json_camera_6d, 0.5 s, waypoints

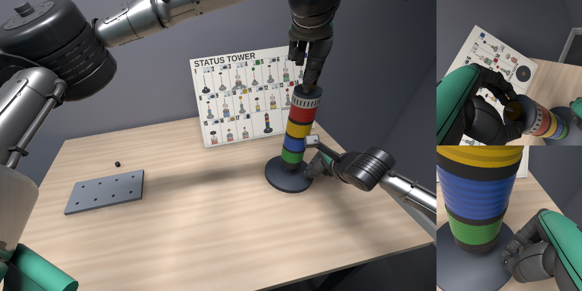R 253 80 584, -27 57 77, 47 -62 62, 0, tips 13 42 123, 17 50 125, 6 45 63, -10 43 56, -22 42 51. L 191 -134 428, 7 74 67, -43 63 -65, 31, tips 15 -24 124, 23 -70 125, 6 -70 125, -10 -40 63, -21 -39 57. Base. Head 25 33. Camera 1257, -7 -74 -67
{"right": {"position": [0.253, 0.080, 0.584], "rotation": [-0.839, -0.534, 0.102, 0.472, -0.623, 0.624], "gripper": 0.000, "thumb": [0.013, 0.042, 0.123], "index": [0.017, 0.050, 0.125], "middle": [0.006, 0.045, 0.063], "ring": [-0.010, 0.043, 0.056], "little": [-0.022, 0.042, 0.051]}, "left": {"position": [0.191, -0.134, 0.428], "rotation": [0.900, 0.240, -0.365, -0.430, 0.630, -0.646], "gripper": 0.031, "thumb": [0.015, -0.024, 0.124], "index": [0.023, -0.070, 0.125], "middle": [0.006, -0.070, 0.125], "ring": [-0.010, -0.040, 0.063], "little": [-0.021, -0.039, 0.057]}, "base": [0.000, 0.000, 0.000], "head": [0.430, 0.572]}

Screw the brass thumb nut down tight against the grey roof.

{"right": {"position": [0.256, 0.092, 0.593], "rotation": [-0.838, -0.533, 0.114, 0.475, -0.613, 0.631], "gripper": 0.000, "thumb": [0.017, 0.062, 0.114], "index": [0.022, 0.027, 0.113], "middle": [0.006, 0.045, 0.063], "ring": [-0.010, 0.043, 0.056], "little": [-0.021, 0.042, 0.051]}, "left": {"position": [0.193, -0.135, 0.430], "rotation": [0.966, -0.219, 0.135, 0.247, 0.641, -0.726], "gripper": 0.022, "thumb": [0.015, -0.029, 0.124], "index": [0.023, -0.066, 0.125], "middle": [0.006, -0.065, 0.125], "ring": [-0.010, -0.040, 0.066], "little": [-0.021, -0.039, 0.059]}, "base": [0.000, 0.000, -0.001], "head": [0.429, 0.572]}
